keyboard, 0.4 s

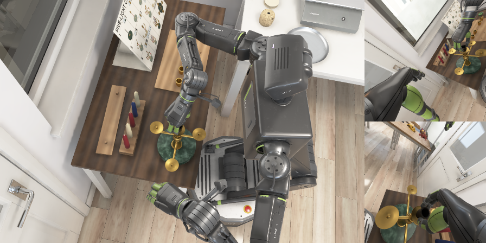R 46 1219 523, -1 100 1, -59 0 -81, 25, tips 16 27 124, 24 67 126, 5 67 126, -10 42 56, -22 42 51. L 22 1049 208, 0 100 0, 76 0 -65, 96, tips 15 12 123, 21 -106 124, 4 -106 125, -13 -107 122, -28 -104 102. Base. Camera 1448, 4 91 41, 100 -5 0

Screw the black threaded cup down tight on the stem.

R> w1 q42 z15 thumb -1 -7 0 index 0 8 0 middle 0 7 0 ring 0 -2 6 little 1 -2 4
